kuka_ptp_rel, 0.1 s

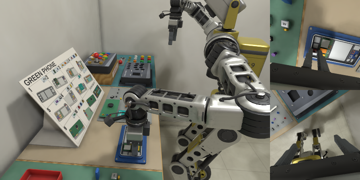R joints 125 50 -90 125 -57 98 -103, 299 -165 272, 0 0 -100, 0 -100 0, 110. L joints 108 107 -118 114 81 -82 27, 272 488 31, 0 0 -100, 30 -95 0, 15. Torso joints 412. Base. Camera 118 894 496, 32 -82 -47, -93 -37 2

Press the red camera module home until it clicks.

L: GRIP(0.0)
